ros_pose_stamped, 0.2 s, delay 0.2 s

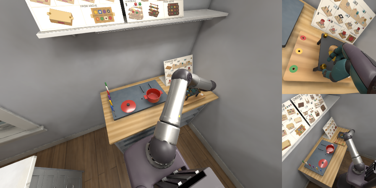R 382 -560 143, 0 1 -100, 94 -34 -1, 15, tips 16 26 124, 15 68 125, 7 44 74, -10 40 66, -22 39 59. Base. Camera 14 120 832, 60 -26 -76, -39 -92 0
pose: {position: {x: 0.3820, y: -0.5599, z: 0.1430}, orientation: {x: -0.818, y: -0.576, z: -0.002, w: 0.005}}
gripper: {position: 0.0149}
thumb: {thumb_x: 0.0156, thumb_y: 0.0257, thumb_z: 0.1242}
index: {index_x: 0.0154, index_y: 0.0677, index_z: 0.1253}
middle: {middle_x: 0.0067, middle_y: 0.0435, middle_z: 0.0739}
ring: {ring_x: -0.0097, ring_y: 0.0403, ring_z: 0.0658}
little: {little_x: -0.0215, little_y: 0.0389, little_z: 0.0595}
base: {forward: 0.0000, left: 0.0000, turn_left: 0.000}

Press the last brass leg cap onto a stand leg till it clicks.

pose: {position: {x: 0.3823, y: -0.5574, z: 0.1429}, orientation: {x: -0.818, y: -0.576, z: -0.001, w: 0.005}}
gripper: {position: 0.0153}
thumb: {thumb_x: 0.0157, thumb_y: 0.0257, thumb_z: 0.1242}
index: {index_x: 0.0152, index_y: 0.0675, index_z: 0.1253}
middle: {middle_x: 0.0067, middle_y: 0.0437, middle_z: 0.0735}
ring: {ring_x: -0.0098, ring_y: 0.0399, ring_z: 0.0653}
little: {little_x: -0.0213, little_y: 0.0389, little_z: 0.0593}
